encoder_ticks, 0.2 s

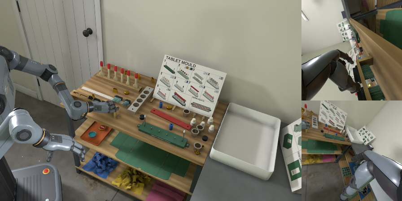R joints -28 66 67 130 89 -96 13, 356 -493 335, 0 0 -100, 100 0 0, 96, tips 17 -13 122, 29 106 123, 6 107 125, -18 107 121. L joints 46 26 -77 88 -32 -76 32, 637 24 83, 70 64 -33, -71 69 -16, 42, tips 16 -7 124, 27 -88 125, 6 -44 74, -13 -40 66. Torso joints 626. Base. Camera 415 -1166 1161, 28 71 -65, 95 -32 7
1734,2797,2807,3522,3057,954,2191,96,17,-13,122,29,106,123,6,107,125,-18,107,121,2575,2346,1168,3047,1688,1181,2414,42,16,-7,124,27,-88,125,6,-44,74,-13,-40,66,626,0,0,2048

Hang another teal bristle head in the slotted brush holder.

1735,2798,2808,3525,3057,954,2196,96,17,-13,122,29,106,124,6,107,125,-18,107,121,2572,2352,1169,3054,1688,1178,2416,58,18,9,122,27,-88,125,6,-44,74,-13,-40,66,626,0,0,2048
